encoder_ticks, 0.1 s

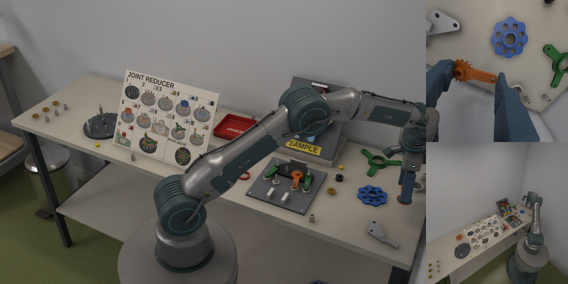R joints 33 51 61 3 65 32, 636 -382 938, 5 1 -100, 91 41 5, 76. Torso joints 143. Base. Camera -538 -680 1911, 59 56 -59, 66 -75 -5
2424,2629,2744,2077,2792,2411,76,143,0,0,2048

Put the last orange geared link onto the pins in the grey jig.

2414,2553,2887,2078,2736,2241,70,143,0,0,2048
